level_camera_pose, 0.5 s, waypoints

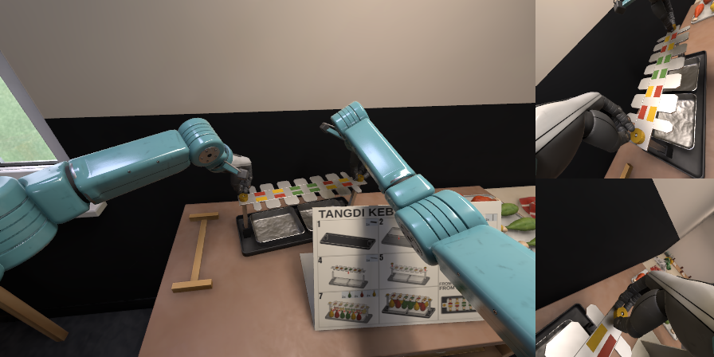R 283 384 540, 0 100 0, 92 0 39, 14, tips 12 31 124, 24 57 125, 6 64 125. L -72 376 453, 0 100 1, -37 1 -93, 0, tips 10 -46 121, 23 -54 124, 6 -56 125. Base. Head -6 36. Camera 563, 0 59 80, 100 0 0
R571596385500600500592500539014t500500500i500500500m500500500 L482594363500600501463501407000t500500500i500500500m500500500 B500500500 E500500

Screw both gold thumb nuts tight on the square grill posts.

R571595385500600500592500539022t500496500i499505500m499505500 L482585363500600501464500407032t505523503i501484501m500486500
